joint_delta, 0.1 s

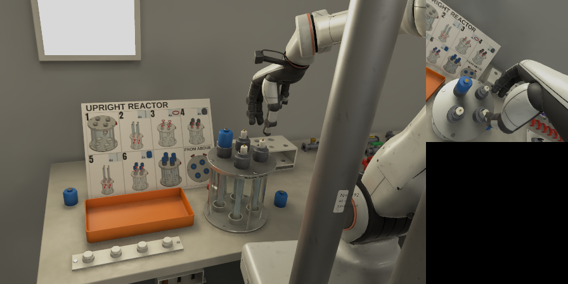R joints -10 -30 136 -12 43 -9, 449 88 296, 0 1 -100, 99 14 0, 52, tips 22 30 177, 34 103 178, 9 104 178, -14 57 94, -31 56 84. Torso joints 494. Base. Camera -405 374 642, 89 -16 -42, -15 -99 7

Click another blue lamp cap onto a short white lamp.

R602495536621474316499t500500500i500499500r500500499l500499501 B500500500
